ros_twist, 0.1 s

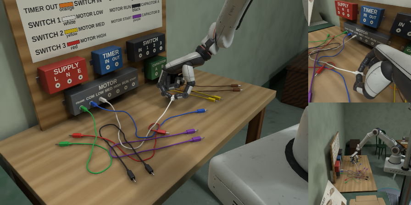R 635 -2 44, -31 36 -88, 75 66 1, 0, tips 24 51 154, 26 79 157, 9 64 89, -14 61 79, -31 60 72. Base. Camera -104 423 497, 79 -37 -48, -44 -90 -4

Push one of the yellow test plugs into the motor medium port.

twist: {linear: {x: -0.027, y: -0.053, z: -0.079}, angular: {x: 0.01, y: 0.03, z: 0.04}}
gripper: {position: 0.000}
thumb: {thumb_x: 0.000, thumb_y: 0.000, thumb_z: 0.000}
index: {index_x: 0.000, index_y: 0.000, index_z: 0.000}
middle: {middle_x: 0.000, middle_y: 0.000, middle_z: 0.000}
ring: {ring_x: 0.000, ring_y: 0.000, ring_z: 0.000}
little: {little_x: 0.000, little_y: 0.000, little_z: 0.000}
cmd_vel: {linear: {x: 0.000, y: 0.000}, angular: {z: 0.00}}
